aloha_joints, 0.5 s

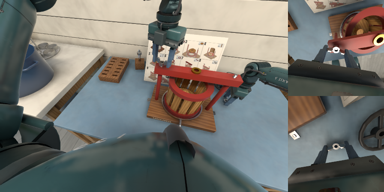R joints 85 40 -107 58 -83 71 -62, 574 -350 740, 0 0 -100, 98 -19 0, 53. L joints 119 16 -108 83 -61 85 37, 475 41 988, -1 0 -100, -42 -91 1, 53. Torso joints 297. Base. Head 14 51. Camera 103 19 1220, 61 16 -77, 25 -97 0
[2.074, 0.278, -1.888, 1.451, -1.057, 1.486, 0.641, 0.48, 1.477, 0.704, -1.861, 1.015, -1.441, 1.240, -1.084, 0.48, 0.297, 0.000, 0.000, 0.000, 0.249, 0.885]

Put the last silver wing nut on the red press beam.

[2.072, 0.276, -1.890, 1.451, -1.059, 1.480, 0.646, 0.39, 1.699, 0.832, -1.868, 1.306, -1.426, 1.398, -1.044, 0.39, 0.299, 0.000, 0.000, 0.000, 0.247, 0.885]
